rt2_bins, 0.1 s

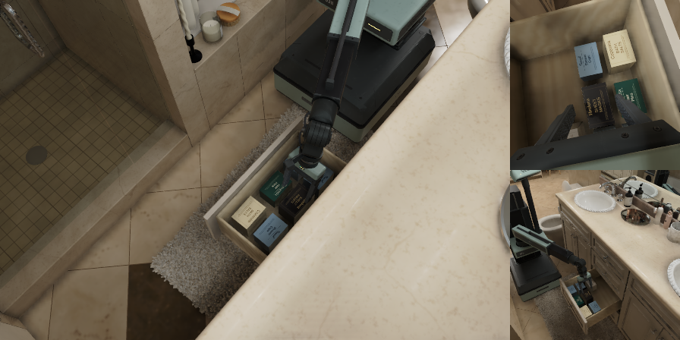R 775 292 158, 33 0 -94, 0 -100 0, 80. Camera 1265 654 1576, -29 -32 -90, -66 75 -6

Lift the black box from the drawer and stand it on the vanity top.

0 128 128 120 128 131 128 70
